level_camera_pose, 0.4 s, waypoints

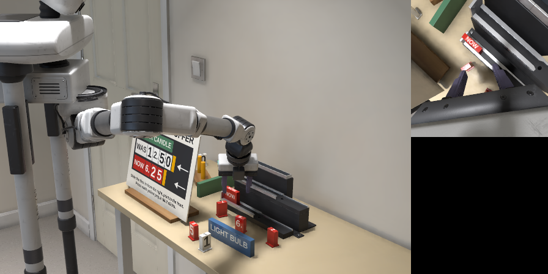R 88 655 1525, -1 92 39, 100 1 2, 58. Base. Camera 753, 0 31 95, 100 0 0
R522664631499592539600501502058 B500500500

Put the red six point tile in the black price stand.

R523665619509597524592501460058
